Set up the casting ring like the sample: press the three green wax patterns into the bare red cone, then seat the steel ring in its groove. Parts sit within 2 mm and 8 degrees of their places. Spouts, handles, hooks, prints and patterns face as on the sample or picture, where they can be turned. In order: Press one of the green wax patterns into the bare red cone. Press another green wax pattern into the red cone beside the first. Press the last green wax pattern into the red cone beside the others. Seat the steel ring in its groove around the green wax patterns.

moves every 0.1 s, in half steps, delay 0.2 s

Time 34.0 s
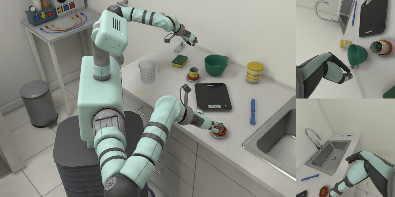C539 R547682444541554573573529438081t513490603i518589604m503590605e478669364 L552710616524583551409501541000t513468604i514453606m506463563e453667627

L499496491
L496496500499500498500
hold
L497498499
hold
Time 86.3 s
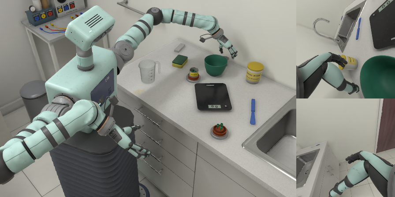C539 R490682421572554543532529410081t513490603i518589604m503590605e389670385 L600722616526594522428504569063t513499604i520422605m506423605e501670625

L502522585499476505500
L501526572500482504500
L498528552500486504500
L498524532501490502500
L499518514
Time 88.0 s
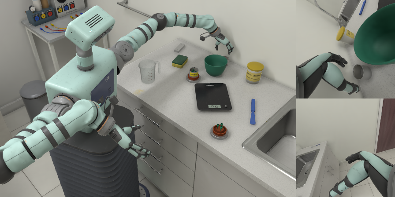C539 R490682421572554543532529410081t513490603i518589604m503590605e389670386 L600732639515596525414500552063t513499604i520422605m506423605e506677624

L504516500
L511532498501498502500
L514538496
L514536496500500500500
L506534499
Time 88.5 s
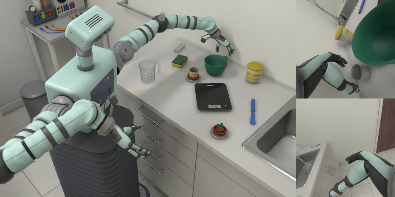C539 R490682421572554543532529410081t513490603i518589604m503590605e389670386 L602738639514596525414499551063t513499604i520422605m506423605e509682621

L500530500
L498522501
L496516500e500522500
hold
hold
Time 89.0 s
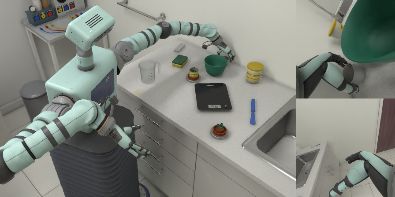C539 R490682421572554543532529410081t513490603i518589604m503590605e389670385 L604747639515596525414500551063t513499604i520422605m506423605e511688620

Lt500499500m500501500
Lt500495500i500505500m500505500
hold
Lt500495500i500505500m500505500
Lt500495500i500505500m500505500
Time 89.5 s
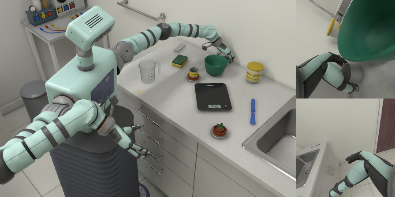C539 R490682421572554543532529410081t513490603i518589604m503590605e389670385 L604748639515596525414500551057t513495605i520426605m505427605e511689620

Li500505500m500505500
Lt500496500i500505500m500505500
Lt500501500i500501500m500505500
Lt500499500m500501500
Lt501485499i500506500m500506499
Lt502471495i499513499m500511497
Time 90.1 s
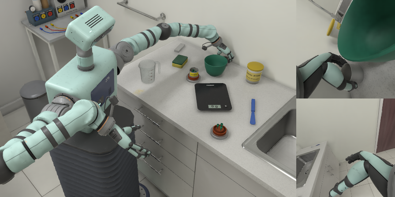C539 R490682421572554543532529410081t513490603i518589604m503590605e389670385 L604748639515596525414500551048t513493605i520431605m505433606e511689620

Lt503465491i499517497m499516495
hold
Lt502466490i498520496m499518494
hold
hold
hold
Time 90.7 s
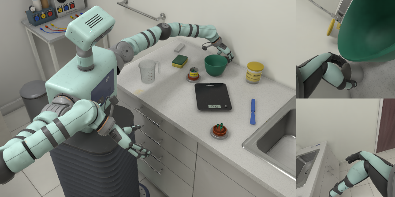C539 R490682421572554543532529410081t513490603i518589604m503590605e389670385 L604748639515596525414500551044t513489605i520432605m505433605e511689620

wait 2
L497494499
L497488499
L497480499
L497474499
L497468499
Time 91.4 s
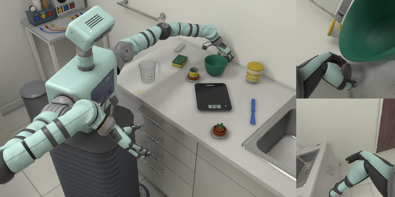C539 R490682421572554543532529410081t513490603i518589604m503590605e389670385 L604746639515596525414500551044t512489605i520432605m505433605e511688620

L496462498
L497468499
L497484499
hold
hold
